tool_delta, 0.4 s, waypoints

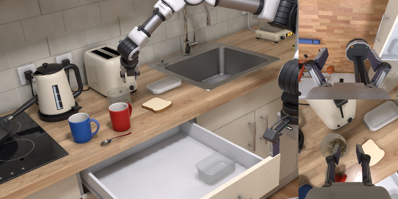R -143 612 1512, -10 77 63, 99 2 13, 40. L 283 560 749, 0 100 0, -59 0 81, 96. Camera 767, -4 43 90, 99 10 0

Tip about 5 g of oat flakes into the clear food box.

R498495509503505492500 L500500500500500500500
